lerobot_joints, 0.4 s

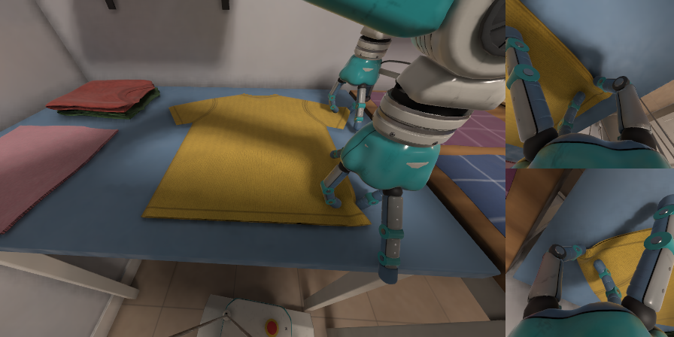R joints 71 18 -56 36 65 -79 -66, 623 -165 813, 8 2 -100, -10 100 1, 21, tips 0 -17 123, 96 0 108, 0 18 122, -96 0 108. L joints 86 0 -89 81 -98 75 15, 316 -111 813, 0 0 -100, 10 -100 0, 22, tips 0 16 123, 96 0 109, 0 -19 122, -97 0 108. Torso joints 435. Base. Head 9 46. Camera 156 12 1029, 69 10 -72, 15 -99 0
{"right_j1.pos": 71.4, "right_j2.pos": 17.7, "right_j3.pos": -56.3, "right_j4.pos": 36.3, "right_j5.pos": 65.1, "right_j6.pos": -79.0, "right_j7.pos": -66.4, "right_grip.pos": 17, "right_thumb_x.pos": 0.0, "right_thumb_y.pos": -16.8, "right_thumb_z.pos": 123.2, "right_index_x.pos": 96.2, "right_index_y.pos": 0.0, "right_index_z.pos": 108.3, "right_middle_x.pos": 0.0, "right_middle_y.pos": 17.5, "right_middle_z.pos": 122.5, "right_ring_x.pos": -96.2, "right_ring_y.pos": 0.0, "right_ring_z.pos": 108.3, "left_j1.pos": 85.7, "left_j2.pos": -0.4, "left_j3.pos": -89.1, "left_j4.pos": 81.1, "left_j5.pos": -98.5, "left_j6.pos": 74.6, "left_j7.pos": 14.9, "left_grip.pos": 17, "left_thumb_x.pos": 0.0, "left_thumb_y.pos": 16.0, "left_thumb_z.pos": 123.3, "left_index_x.pos": 95.9, "left_index_y.pos": 0.0, "left_index_z.pos": 108.9, "left_middle_x.pos": 0.0, "left_middle_y.pos": -19.0, "left_middle_z.pos": 122.2, "left_ring_x.pos": -96.6, "left_ring_y.pos": 0.0, "left_ring_z.pos": 108.1, "t1.pos": 435.4, "forward.pos": 0.0, "left.pos": 0.0, "turn_left.pos": 0.0, "pan.pos": 8.7, "tilt.pos": 45.9}

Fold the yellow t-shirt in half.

{"right_j1.pos": 71.6, "right_j2.pos": 16.4, "right_j3.pos": -56.4, "right_j4.pos": 34.4, "right_j5.pos": 64.9, "right_j6.pos": -78.5, "right_j7.pos": -66.8, "right_grip.pos": 7, "right_thumb_x.pos": 0.0, "right_thumb_y.pos": -9.2, "right_thumb_z.pos": 123.1, "right_index_x.pos": 96.3, "right_index_y.pos": 0.0, "right_index_z.pos": 108.2, "right_middle_x.pos": 0.0, "right_middle_y.pos": 12.2, "right_middle_z.pos": 123.5, "right_ring_x.pos": -96.2, "right_ring_y.pos": 0.0, "right_ring_z.pos": 108.2, "left_j1.pos": 85.3, "left_j2.pos": 0.2, "left_j3.pos": -89.5, "left_j4.pos": 81.7, "left_j5.pos": -98.7, "left_j6.pos": 74.2, "left_j7.pos": 14.9, "left_grip.pos": 8, "left_thumb_x.pos": 0.0, "left_thumb_y.pos": 8.0, "left_thumb_z.pos": 123.3, "left_index_x.pos": 95.8, "left_index_y.pos": 0.0, "left_index_z.pos": 108.4, "left_middle_x.pos": 0.0, "left_middle_y.pos": -13.9, "left_middle_z.pos": 123.2, "left_ring_x.pos": -95.8, "left_ring_y.pos": 0.0, "left_ring_z.pos": 108.4, "t1.pos": 435.1, "forward.pos": 0.1, "left.pos": 0.0, "turn_left.pos": 0.0, "pan.pos": 8.7, "tilt.pos": 45.9}
